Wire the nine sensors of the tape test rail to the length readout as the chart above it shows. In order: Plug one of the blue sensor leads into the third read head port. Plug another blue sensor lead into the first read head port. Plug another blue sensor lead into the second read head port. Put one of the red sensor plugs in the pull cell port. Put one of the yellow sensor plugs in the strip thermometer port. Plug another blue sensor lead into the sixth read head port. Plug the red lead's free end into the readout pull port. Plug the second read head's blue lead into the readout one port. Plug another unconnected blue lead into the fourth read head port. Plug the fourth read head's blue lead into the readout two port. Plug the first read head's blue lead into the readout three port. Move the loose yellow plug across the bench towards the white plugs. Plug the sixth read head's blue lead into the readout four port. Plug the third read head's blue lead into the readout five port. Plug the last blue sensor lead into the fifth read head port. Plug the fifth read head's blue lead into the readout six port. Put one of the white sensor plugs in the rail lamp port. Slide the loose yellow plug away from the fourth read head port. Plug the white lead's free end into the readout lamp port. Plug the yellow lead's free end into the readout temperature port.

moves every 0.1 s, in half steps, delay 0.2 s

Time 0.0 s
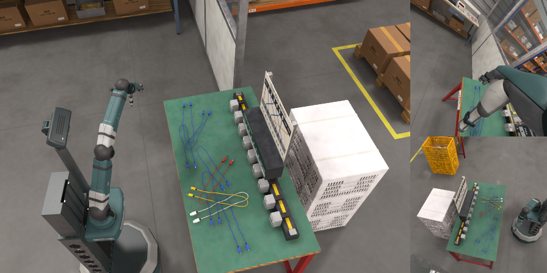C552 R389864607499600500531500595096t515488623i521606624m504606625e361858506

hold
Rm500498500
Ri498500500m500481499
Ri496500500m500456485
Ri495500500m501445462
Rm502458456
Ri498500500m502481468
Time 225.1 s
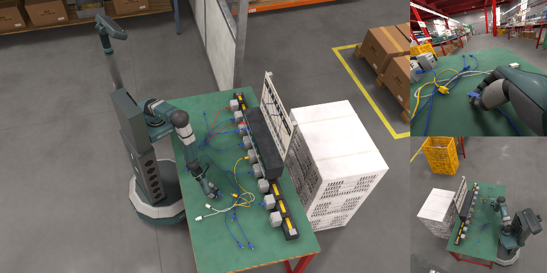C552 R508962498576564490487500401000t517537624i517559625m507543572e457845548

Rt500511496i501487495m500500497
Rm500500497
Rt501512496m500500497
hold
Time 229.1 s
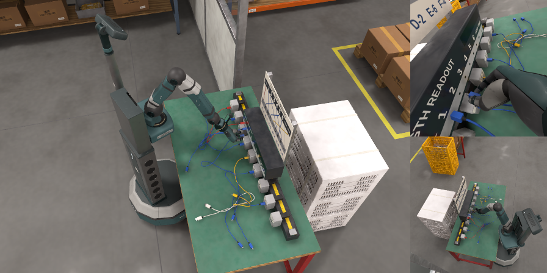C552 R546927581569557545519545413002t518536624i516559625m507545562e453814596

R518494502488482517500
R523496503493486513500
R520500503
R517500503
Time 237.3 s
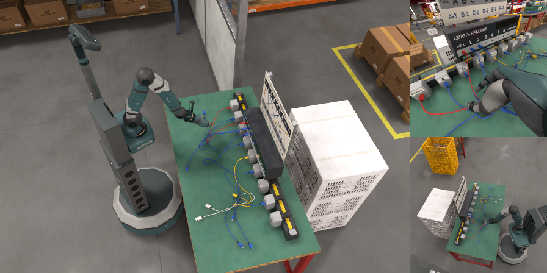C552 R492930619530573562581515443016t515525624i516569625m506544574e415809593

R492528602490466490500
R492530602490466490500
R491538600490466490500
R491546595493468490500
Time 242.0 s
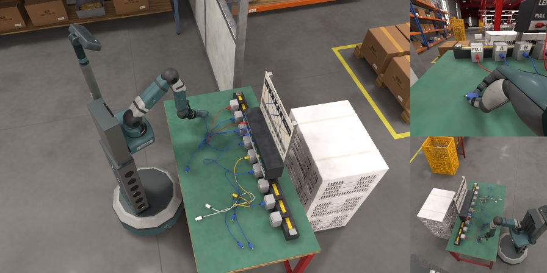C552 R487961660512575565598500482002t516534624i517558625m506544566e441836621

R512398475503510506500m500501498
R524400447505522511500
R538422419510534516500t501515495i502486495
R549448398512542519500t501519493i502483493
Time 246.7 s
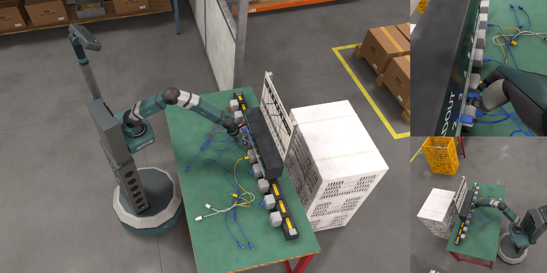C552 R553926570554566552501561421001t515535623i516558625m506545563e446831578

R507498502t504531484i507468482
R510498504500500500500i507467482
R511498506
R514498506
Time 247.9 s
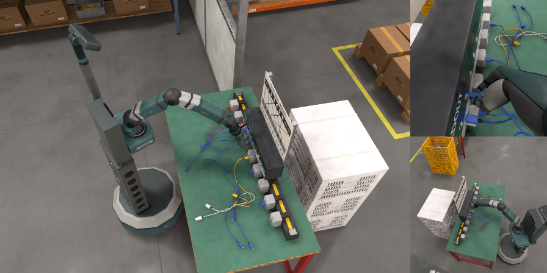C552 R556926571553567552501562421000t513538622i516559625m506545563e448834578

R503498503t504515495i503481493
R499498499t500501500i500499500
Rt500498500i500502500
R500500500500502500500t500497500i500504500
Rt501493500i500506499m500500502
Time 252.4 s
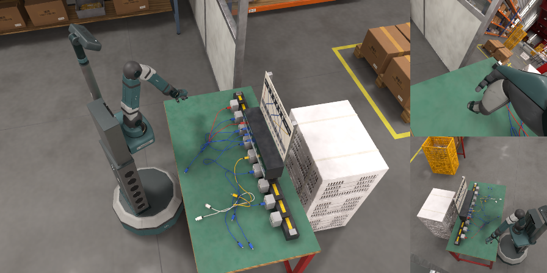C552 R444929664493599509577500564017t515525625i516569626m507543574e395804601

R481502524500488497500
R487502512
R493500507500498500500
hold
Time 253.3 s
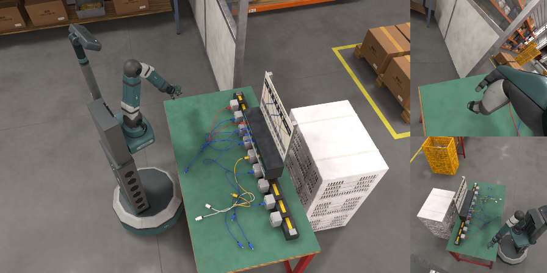C552 R439929670494600507569499572017t515525625i516569626m507543574e395805603

B500500481
B500500475
B500500469
R501500499 B500500463
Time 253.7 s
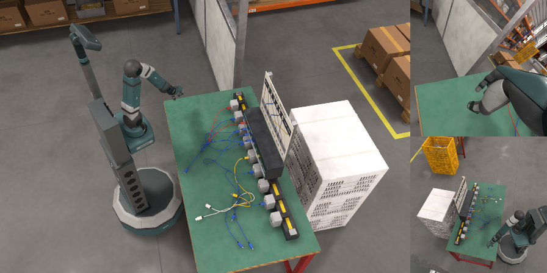C552 R443929667495600507572499570017t515525625i516569626m507543574e396805602

B500500457
B500500452
B500500447
B500500442
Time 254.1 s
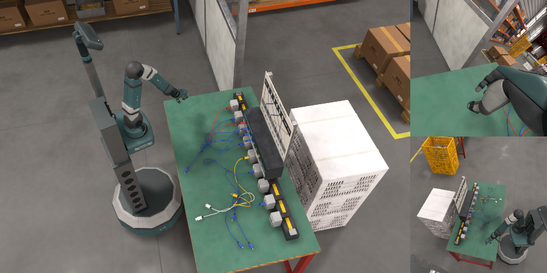C552 R453929658496600507579499561017t515525625i516569626m507543574e399805599

B500500438
B500500433
R501500499 B500500428
B500500424
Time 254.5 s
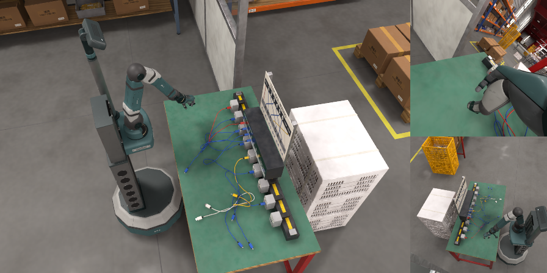C552 R465929643497600508589499546017t515525625i516569626m507543574e402805593

B500500421
B500500420
B500500417
B500500415
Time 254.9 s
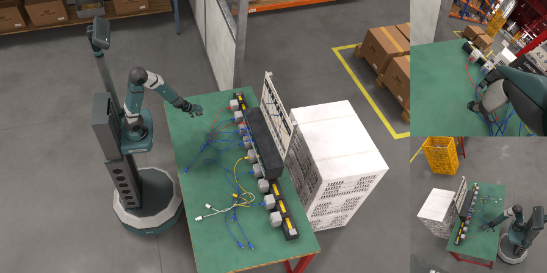C552 R478929616499600508597499522017t515525625i516569626m507543574e405805585

B500500413
B500500412
B500500411
B500500411
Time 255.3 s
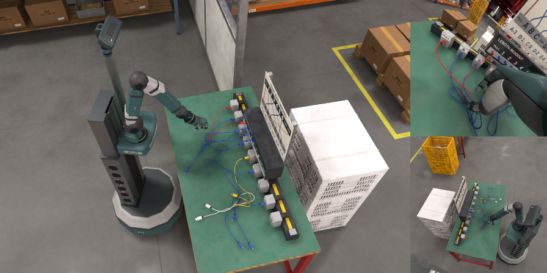C552 R485929588501600508600499497017t515525625i516569626m507543574e406805576

B500500412
B500500413
B500500413
B500500416
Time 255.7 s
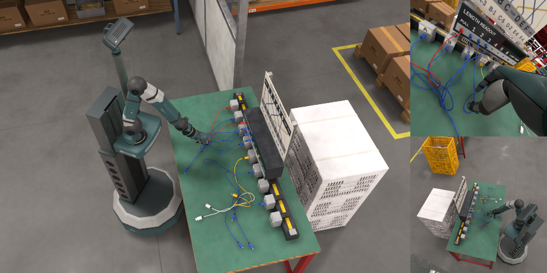C552 R483929558503600508596499472017t515525625i516569626m507543574e404805567

B500500418
B500500421
B500500423
B500500427
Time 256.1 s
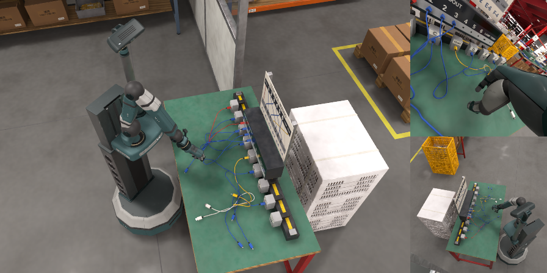C552 R477929535505600507588499452017t515525625i516569626m507543574e401805559

B500500431
B500500436
B500500441
B500500445
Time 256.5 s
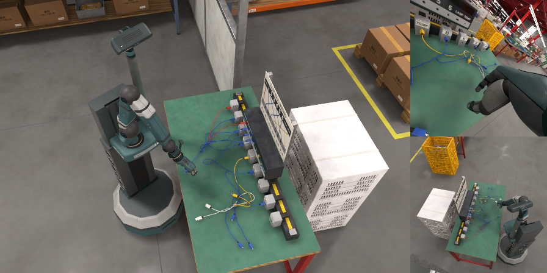C552 R464929511506600506574499433017t515525625i516569626m507543574e396805553

R500500500 B500500449
B500500456
B500500461
B500500467
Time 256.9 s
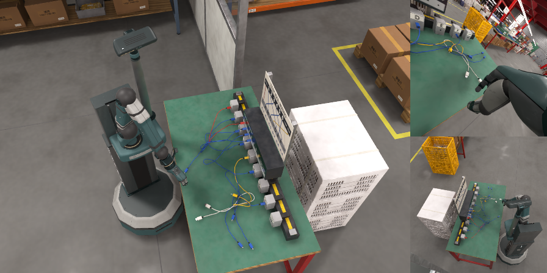C552 R452930498507600505563499423017t515525625i516569626m507543574e392805550

R500500500 B500500473
B500500480
B500500486
R501500501 B500500492
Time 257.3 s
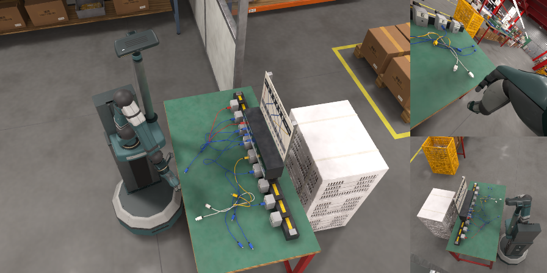C552 R446930491508600504557499418017t515525625i516569626m507543574e390805548

B502500497
B507500500
B515500501
B524500501
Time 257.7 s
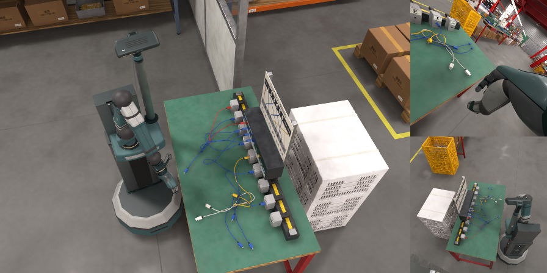C552 R445929490508600504556499417017t515525625i516569626m507543574e390805547

B533500501
B541500500
B548500500
B554500500
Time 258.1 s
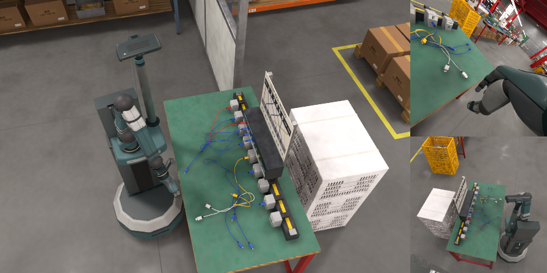C552 R449929480508600504556499417017t515525625i516569626m507543574e395805535

B560500501
B565500501
B568500501
B571500500
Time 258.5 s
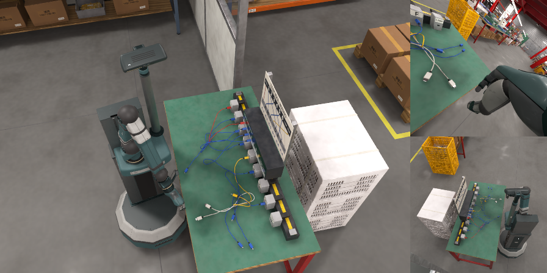C552 R458929458508600504556499417017t515525625i516569626m507543574e404805512

B572500500
B573500500
R500500500 B572500501
B571500501
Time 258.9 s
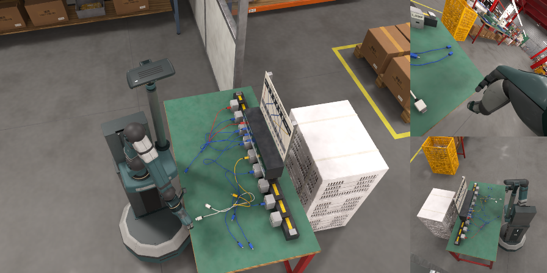C552 R469930430508600504556499417017t515525625i516569626m507543574e415805484

B568500501
B564500500
B559500500
B553500500
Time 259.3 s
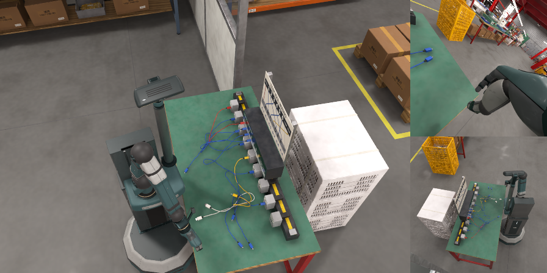C552 R482930400508600504556499417017t515525625i516569626m507543574e426805457

B547500500
B539500500
B531500500
B522500501
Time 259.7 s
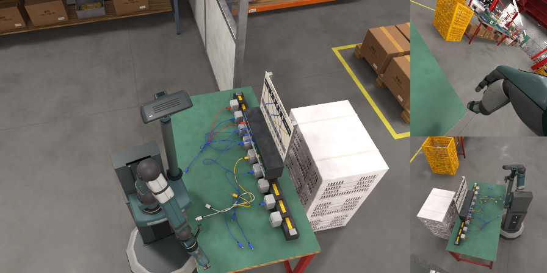C552 R490930381508600504556499417017t515525625i516569626m507543574e434805439

B514500501
hold
B501500507
B500500520
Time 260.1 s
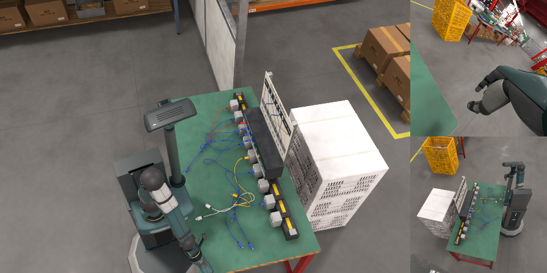C552 R492930375508600504556499417017t515525625i516569626m507543574e437805433

B500500535
B500500548
R501500501 B500500558
B500500567
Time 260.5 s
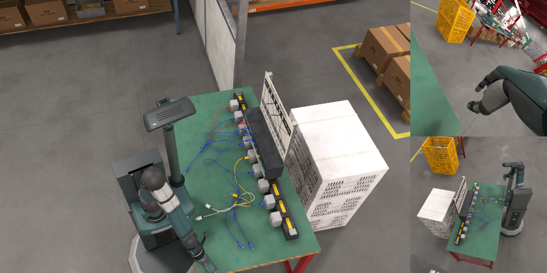C552 R500930383507600505563499423017t515525625i516569626m507543574e439805435

R501500501500500500500 B500500573
B500500577
B500500577
B500500576
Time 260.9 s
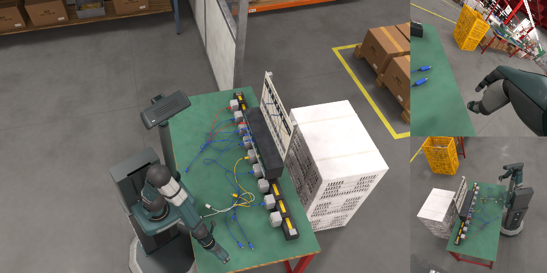C552 R513930399506600506576499435017t515525625i516569626m507543574e445805440

B500500570
B500500564
B500500554
B500500544
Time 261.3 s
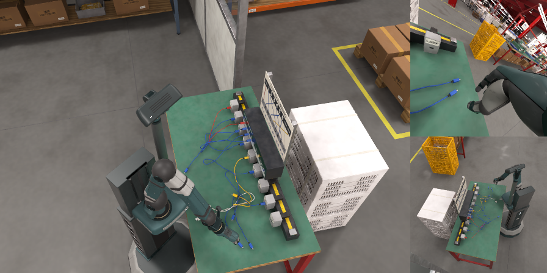C552 R524930421505600507588499453017t515525625i516569626m507543574e449805446

R499500499 B500500531
B500500516
R500500497
hold
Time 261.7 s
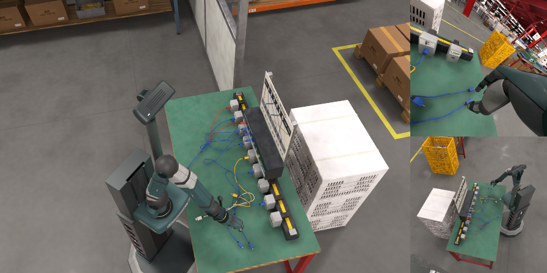C552 R528930434504600508593499464017t515525625i516569626m507543574e450805449

hold
hold
R505504523494486500500
R512508547489472500500
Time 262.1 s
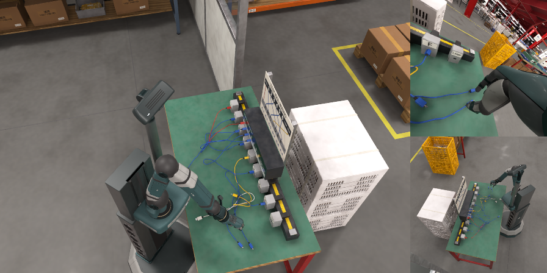C552 R529930434504600508593499464017t515525625i516569626m507543574e450805449

R517510572483456500500
R521512591479446501500
R523514602476440498500
R523516608477440497500
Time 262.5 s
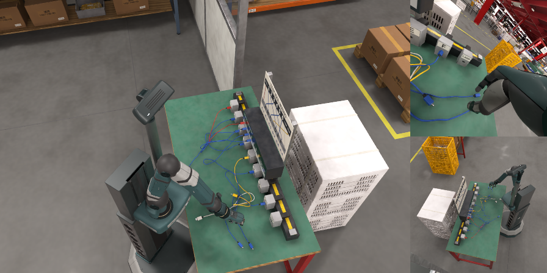C552 R531932446503600497600496492017t515525625i516569626m507543574e454806452

R523516611477440494500
R522516612477440494500
R520516614476440492500
R520518614475440491500
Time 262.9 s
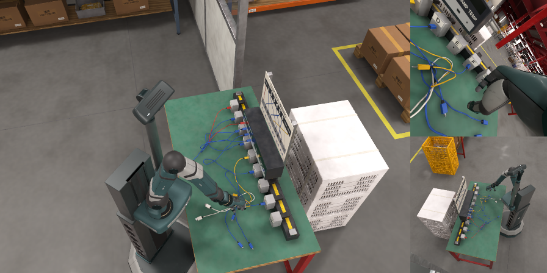C552 R536935467512598482593496536017t515525625i516569626m507543574e460808458

R520526614476442490500
R518536608479448490500
R511552575486464491500
R505562540494482494500
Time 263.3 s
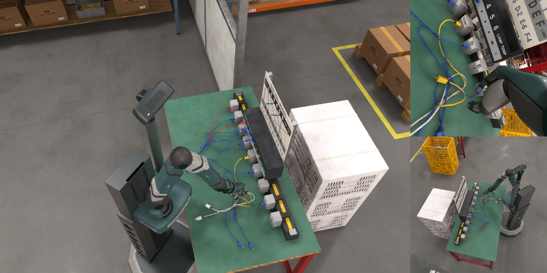C552 R540939486526593473574499567017t515525625i516569626m507543574e469812467

R500554517
R498538507500498500500
R497520503
R499510501
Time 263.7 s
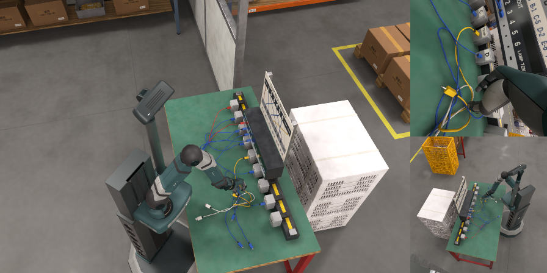C552 R541951493532591472565500576017t515525625i516569626m507543574e478819472

hold
hold
hold
R489502505497494503500
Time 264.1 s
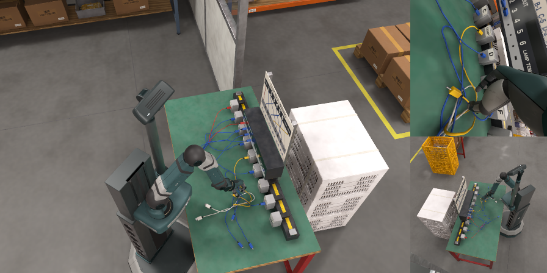C552 R541952493532591472565500576017t515525625i516569626m507543574e479820473

R477504511493490507500
R464506518487484512500
R459512520484480515500
R466520513487482512500
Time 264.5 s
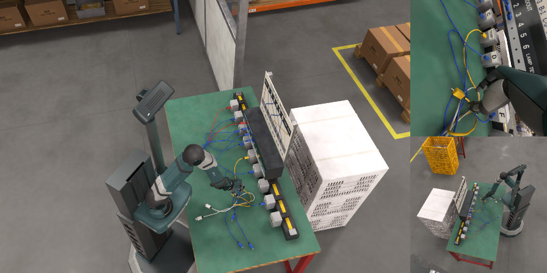C552 R537953495530591470560507580017t515525625i516569626m507543574e477819474

R480528505491490508500
R494526500
R500520497
R501512499
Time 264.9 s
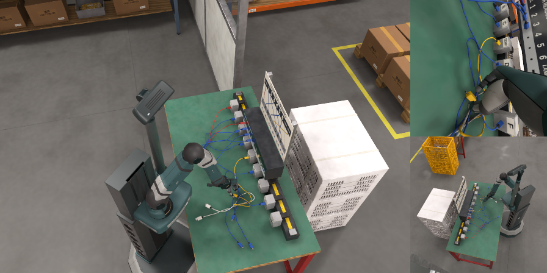C552 R532958496527590466552517584017t515525625i516569626m507543574e479821476

R501508499
hold
hold
hold
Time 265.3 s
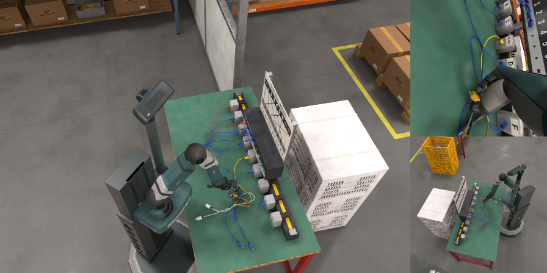C552 R532960496527590466552517584017t515525625i516569626m507543574e481823477

Rt500506500i500494500
hold
Rt500506500i500494500
Rt500505500i500494500
Rt500505500i500494500
Rt500503500i501493500
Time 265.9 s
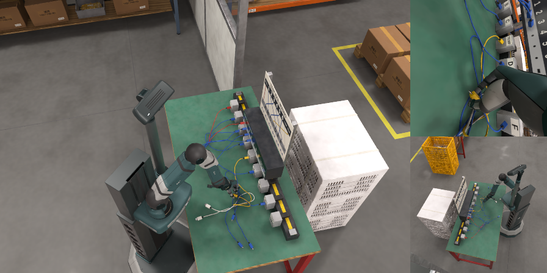C552 R532960496527590466552517584008t515531625i516563626m507543574e481823477

Rt500502499i501497499
Rt500506498i501494498m500500499
Rt500511497i501489496m500500497
hold
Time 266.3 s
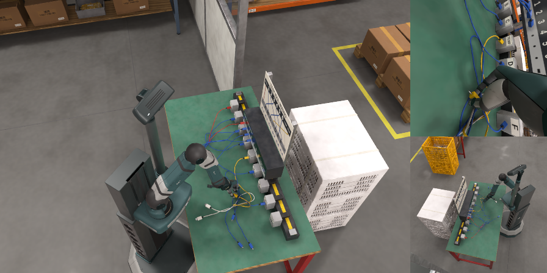C552 R533960496527590466552517584004t515532625i516559626m507543574e481823477

Rm500500497
Rm500500497
Rm500500497
Rm500500497
